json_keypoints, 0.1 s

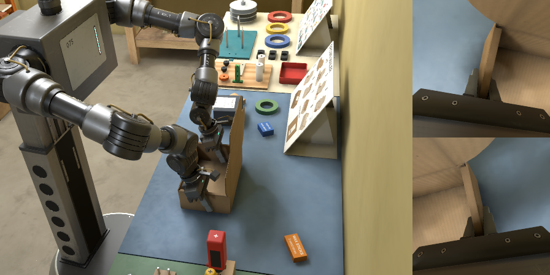R 556 -125 24, 36 4 -93, 11 -99 0, 10. L 526 122 22, 34 4 -94, 11 -99 0, 13. Base. Camera 940 -1104 1103, -29 74 -61, 95 32 -6
{"right": {"points": [512.7, -129.1, 135.6, 554.4, -109.9, 23.7, 557.7, -139.4, 23.8]}, "left": {"points": [485.4, 118.0, 134.9, 527.9, 105.6, 22.1, 524.1, 138.9, 22.0]}, "base": [0.0, 0.0, 0.000]}

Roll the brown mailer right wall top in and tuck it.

{"right": {"points": [514.0, -128.6, 116.3, 556.1, -107.0, 4.8, 559.8, -139.2, 4.7]}, "left": {"points": [484.4, 117.9, 122.8, 531.0, 106.8, 11.5, 527.1, 140.1, 11.6]}, "base": [-0.1, 0.0, 0.001]}
